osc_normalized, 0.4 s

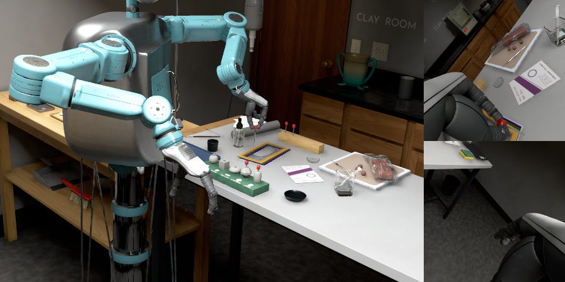R 323 -504 222, 0 1 -100, 91 -42 0, 96, tips 15 -12 123, 21 106 124, 4 106 125. L 387 224 171, 0 0 -100, -82 -57 0, 2, tips 15 -34 124, 16 -58 126, 7 -44 72. Base. Camera 571 -1697 829, -16 92 -35, 98 19 4

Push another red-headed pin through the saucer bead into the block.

[0.000, 0.000, 0.000, 0.000, 0.000, 0.000, -1.00, 0.000, 0.000, 0.000, 0.000, 0.000, 0.000, 0.000, 0.000, 0.000, -0.242, -0.463, -0.066, 0.002, -0.006, 0.014, 1.00, 0.000, 0.000, 0.000, 0.000, 0.000, 0.000, 0.000, 0.000, 0.000, 0.000, 0.000, 0.000]
